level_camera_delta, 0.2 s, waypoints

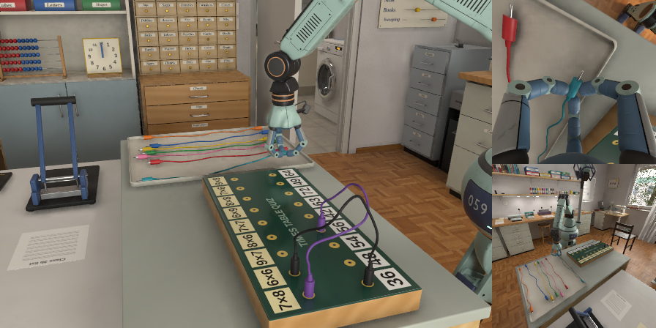R 105 402 1083, 5 100 3, 18 2 -98, 15, tips 0 -17 132, 13 8 132, -12 7 132. Base. Camera 436, 0 37 93, 100 0 0

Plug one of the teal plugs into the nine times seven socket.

R500481500498500505485t500502499i497498498m503498499
